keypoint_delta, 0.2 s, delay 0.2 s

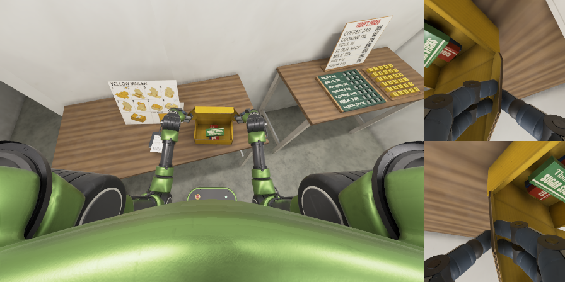R 163 725 488, -40 76 52, -74 6 -66, 0, tips 0 -6 145, 12 6 146, -12 8 147. L -141 725 493, 42 76 49, -71 -7 70, 0, tips 0 9 144, 12 -4 145, -12 -7 146. Base. Head 0 66. Camera 910, 0 91 41, 100 0 0

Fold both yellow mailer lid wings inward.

R446512461550490530541484548t500528482i500479488m500477487 L552512458448489535467482550t500475485i500518490m500522487 B500500500
